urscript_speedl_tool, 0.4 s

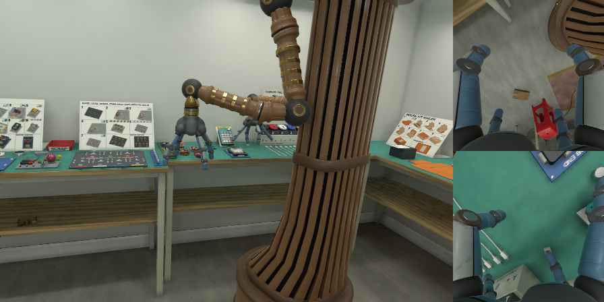R 211 453 2075, 8 98 -19, -38 20 90, 130, tips 0 -75 179, 146 0 157, 0 75 178, -146 0 157. L -128 361 1244, 0 100 0, 78 0 62, 195, tips 0 110 179, 110 0 179, 0 -110 179, -110 0 179. Base. Camera 1276, 2 25 97, 100 -7 0

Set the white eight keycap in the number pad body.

speedl(in_tool([-0.015, -0.051, 0.011, 0.00, 0.00, 0.00]), a=5) # right
rq_move(85) # right
set_thumb([0.000, 0.000, 0.000]) # right
set_index([0.000, 0.000, 0.000]) # right
set_middle([0.000, 0.000, 0.000]) # right
set_ring([0.000, 0.000, 0.000]) # right
speedl(in_tool([0.000, 0.000, 0.000, 0.00, 0.00, 0.00]), a=5) # left
rq_move(0) # left
set_thumb([0.000, 0.000, 0.000]) # left
set_index([0.000, 0.000, 0.000]) # left
set_middle([0.000, 0.000, 0.000]) # left
set_ring([0.000, 0.000, 0.000]) # left
set_base([0.000, 0.000, 0.000])
